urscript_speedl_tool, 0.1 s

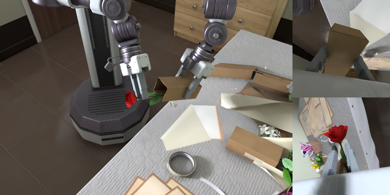R -17 569 553, 23 77 -60, -54 61 58, 22. L 114 604 632, -42 88 -21, 45 0 -90, 62. Camera 704, -1 71 70, 100 1 0

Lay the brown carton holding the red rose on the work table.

speedl(in_tool([0.008, 0.000, -0.019, 0.00, 0.00, 0.00]), a=5) # right
rq_move(201) # right
speedl(in_tool([0.000, 0.000, 0.000, 0.00, 0.00, 0.00]), a=5) # left
rq_move(107) # left
